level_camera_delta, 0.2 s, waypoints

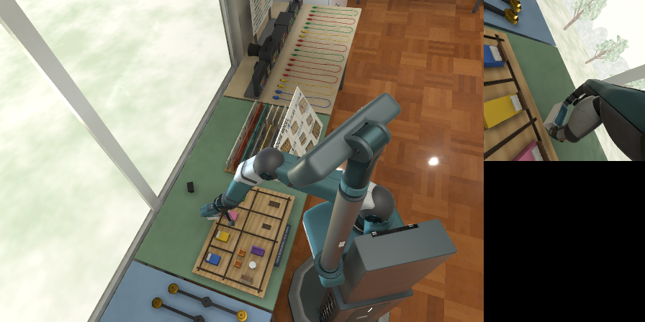R -300 1322 627, -1 97 24, -100 -1 0, 30, tips 15 16 124, 15 77 125, 6 45 63. Base. Camera 2203, -10 82 57, 99 12 0

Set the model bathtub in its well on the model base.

R625498534501513498486t502520496i502482498m500499500 B499500500
